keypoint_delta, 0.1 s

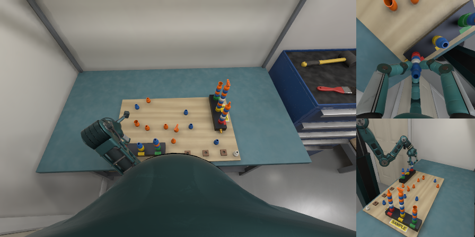R -260 622 249, -1 100 1, 39 1 -92, 17, tips 0 -16 150, 15 9 150, -15 8 150. Base. Camera 750, 0 86 52, 100 0 0

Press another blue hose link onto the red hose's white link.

R500500501507501486497500510t500503498i495497498m505497498 B500500500
